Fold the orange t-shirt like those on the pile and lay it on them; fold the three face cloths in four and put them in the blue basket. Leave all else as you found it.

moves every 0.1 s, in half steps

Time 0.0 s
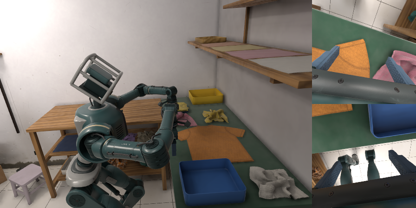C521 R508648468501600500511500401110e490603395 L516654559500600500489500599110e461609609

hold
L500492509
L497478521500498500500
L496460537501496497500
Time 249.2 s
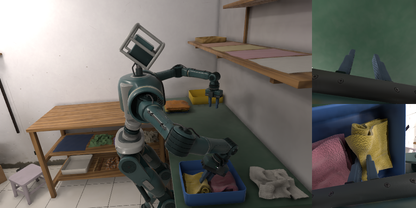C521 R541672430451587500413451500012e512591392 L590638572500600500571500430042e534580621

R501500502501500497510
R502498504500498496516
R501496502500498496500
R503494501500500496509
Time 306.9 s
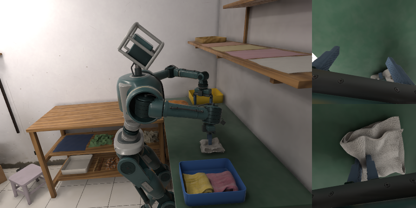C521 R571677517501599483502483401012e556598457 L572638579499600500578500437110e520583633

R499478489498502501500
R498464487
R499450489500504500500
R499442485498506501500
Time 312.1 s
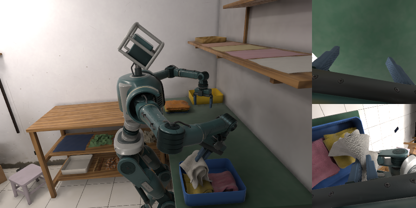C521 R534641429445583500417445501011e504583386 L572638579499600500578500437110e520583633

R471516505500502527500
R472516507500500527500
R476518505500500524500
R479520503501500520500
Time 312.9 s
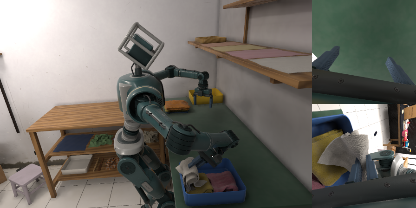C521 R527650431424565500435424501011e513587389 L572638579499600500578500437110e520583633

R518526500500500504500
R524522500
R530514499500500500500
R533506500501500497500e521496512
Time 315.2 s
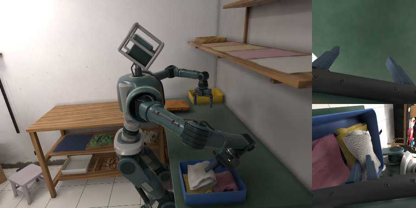C521 R546657431427568501432427501011e526589398 L572638579499600500578500437110e520583633

R529504500500498496500
R531506501
R531506501500500496500
R531506501500500496500
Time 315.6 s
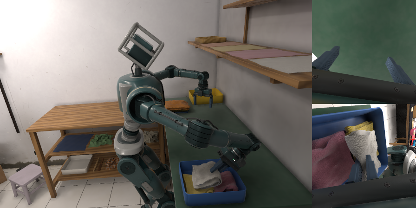C521 R553659431429570500430429500011e530589401 L572638579499600500578500437110e520583633

R530508499499500494500
R530512499499500489500
R531514501500500487500
R531516501500500487500
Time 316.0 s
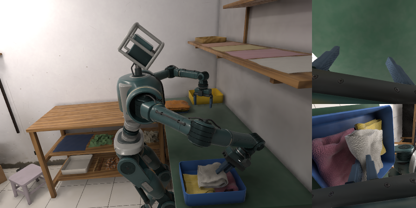C521 R560661431433575500425433500011e532590403 L572638579499600500578500437110e520583633

R530516499499500485500
R530518499500500482500
R527520500501500479500
R522518500500500482500
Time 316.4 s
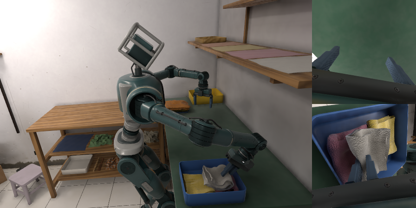C521 R566665431443582500418443500011e533591404 L572638579499600500578500437110e520583633

R518514500500500487500
R511508499500500491500
hold
R500500500
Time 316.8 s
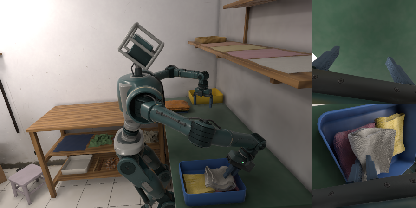C521 R568667431448585501415448500011e533591403 L572638579499600500578500437110e520583633

hold
hold
R500504500498500496500
R502508499499500494510
R500506500500500491500
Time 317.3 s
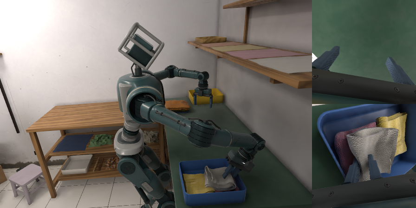C521 R568668431450587500413450500021e532591403 L572638579499600500578500437110e520583633

R497504499499500489510
R496500500499498489500
R494500501500500491507
R496500500499500494500
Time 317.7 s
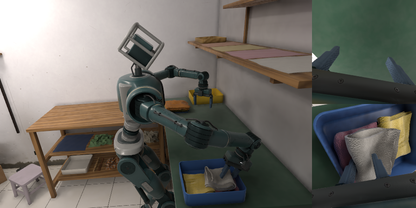C521 R567668431457590500410457500037e529590400 L572638579499600500578500437110e520583633

R496498500500500496500
R498496501500500496500
R502494499
R506488499
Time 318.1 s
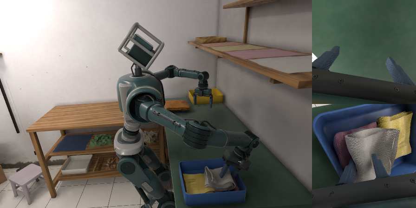C521 R567667431459591500409459500037e527589399 L572638579499600500578500437110e520583633

R511480499e506486504
R516470501501500497500
R518466500500500496506
R518462500501500493500
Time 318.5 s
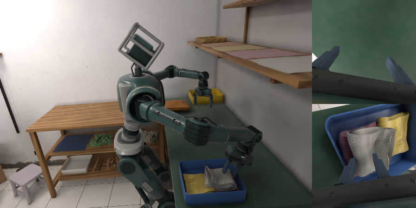C521 R571660431461592500408461500043e528586399 L572638579499600500578500437110e520583633

R518458500499500489512
R512454501498500487500
R504454500499500485515
R491454500501500484500
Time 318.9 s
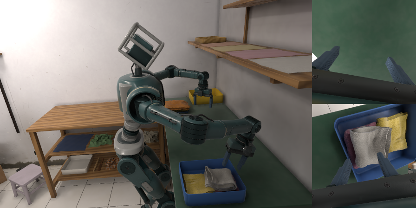C521 R572650431471596500404471500065e524583396 L572638579499600500578500437110e520583633

R476456500500500482519
R460460499500500482500
R447466501500500482520
R438474501500500482500
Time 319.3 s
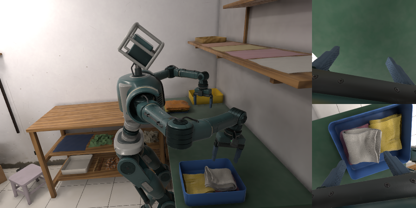C521 R563642431485599500401485500093e511581389 L572638579499600500578500437110e520583633

R434480501500500482521
R431488500499500485500
R434492501500500487500
R443496501501500488500
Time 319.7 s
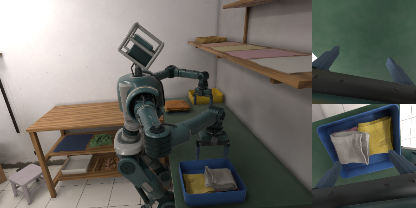C521 R548639431497600500400497500110e494584383 L572638579499600500578500437110e520583633

R453498500501500493500
R473500500
R491500500500500500500
hold
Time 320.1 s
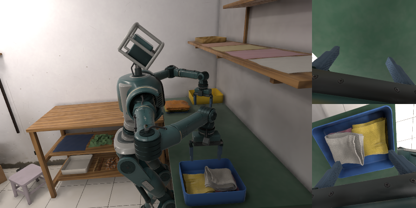C521 R543639431500600500400500500110e486585382 L572638579499600500578500437110e520583633

hold
B499500500
B492500500
B478500500
B462500500
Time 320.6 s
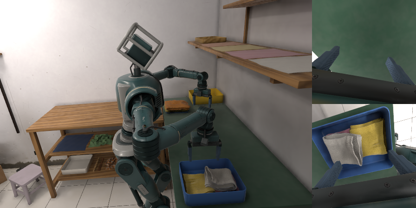C521 R540640430499600500400499500110e482585382 L569638579499600500578501437110e516583632

B451500500
B444500500
B443500500
B448500500
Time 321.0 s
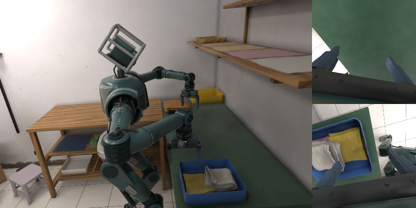C521 R516639428500600500400500500110e459585380 L545638577499600500578500437110e493583630

B458500500
B470500500
B485500500
hold
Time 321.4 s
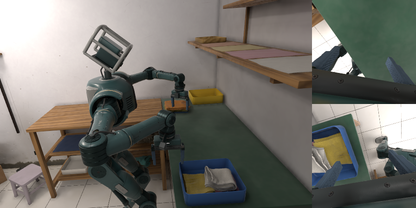C521 R502639427500600500400500500110e445585379 L531637576500600500578500437110e479583629

hold
hold
hold
hold
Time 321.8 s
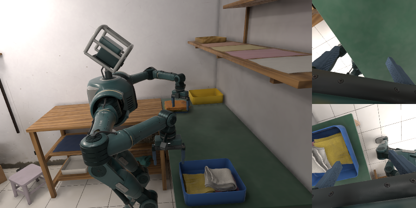C521 R503639427500600500400500500110e445585379 L532638576499600500578500437110e480583629

hold
R507506501500500500493
R515510499501500502479
R523516498
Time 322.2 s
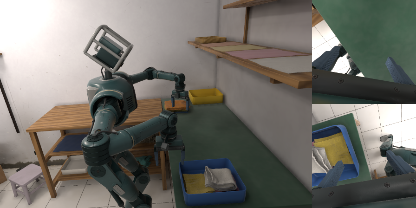C521 R504640427499600500400499500095e447585379 L531638576499600500578500437110e480583629

R528518498499500503479
R530520499499500503500
R531520501499500503480
R530522499
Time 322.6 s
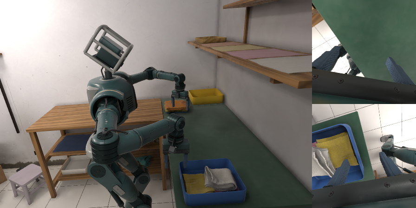C521 R511645427497600500400497500066e454584380 L532638576499600500578500437110e480583629

R530520499501500502480
R530520499
R530520499499500503481
R531520501
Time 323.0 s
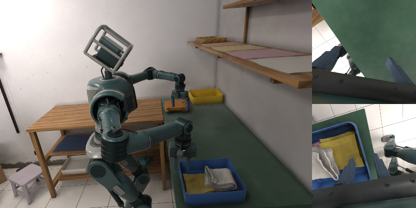C521 R518649427495600500400495500037e461584382 L531638576499600500578500437110e480583629

R529520501501502502486
R528524498
R527526496500500500491
R525526497
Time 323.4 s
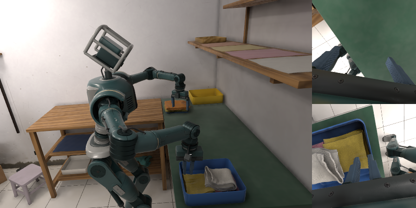C521 R524654426494600500400494501014e467585384 L532638576499600500578500437110e480583629

R526526499500500500494
R526526499
R524528500500500500493
R521528499
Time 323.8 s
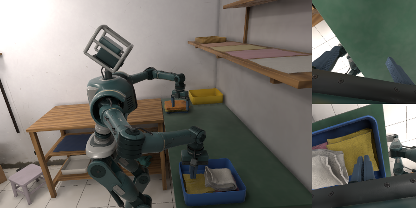C521 R529659426494600500400494501003e472586386 L532638576499600500578500437110e480583629

R519530498
R514532498
R509534500e518502509
R504530500
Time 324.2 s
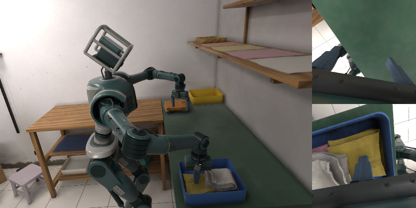C521 R533667426493600500400493501000e476587388 L532638576499600500578500437110e480583629

R504522500
hold
hold
hold
R500500500
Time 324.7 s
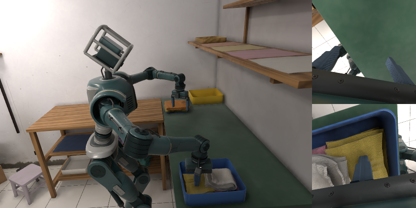C521 R533670426494600500400494501000e477588389 L532638576499600500578500437110e480583629

hold
R500504500
R500506500
R500508500
R502510499
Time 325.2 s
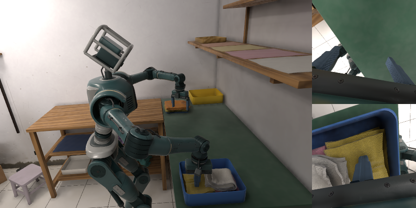C521 R533671426494600500400494501000e477588389 L532638576499600500578500437110e480583629

R502510499
R500508500
R498508501
R500508500
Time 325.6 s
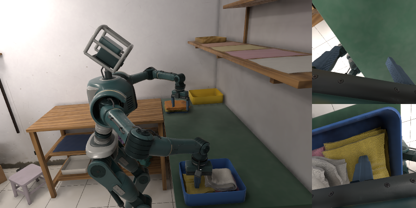C521 R533673426494600500400494501000e478589389 L532638576499600500578500437110e480583629

R500508500
R500508500
R500508500
R500510500
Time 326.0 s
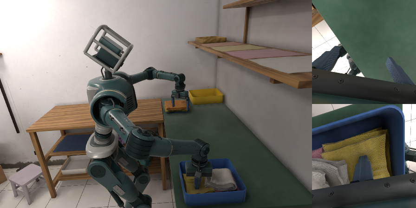C521 R533675426494600500400494501000e478589390 L531638576499600500578500437110e480583629

R500510500
R500498500
hold
hold
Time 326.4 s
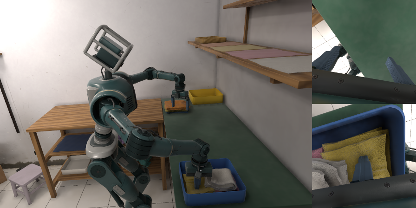C521 R533675426494600500400494501000e478589390 L531638576499600500578500437110e480583629

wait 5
R500502500
hold
R500504500
hold
hold
hold
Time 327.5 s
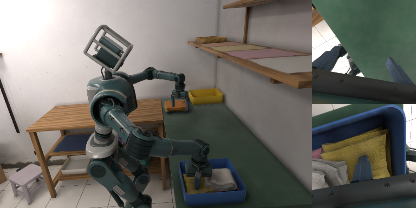C521 R533675426494600500400494501000e478590390 L531638576499600500578500437110e480583629

R500492500
R499484498
R498474496
R496470497500498500500
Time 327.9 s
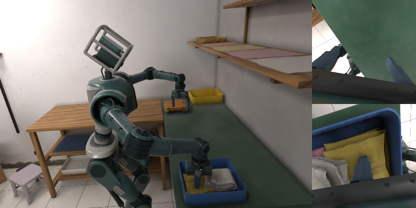C521 R533672426494600500400494501000e477589389 L532638576499600500578500437110e480583629

R488476493
R479486484
R476492478
R475496476
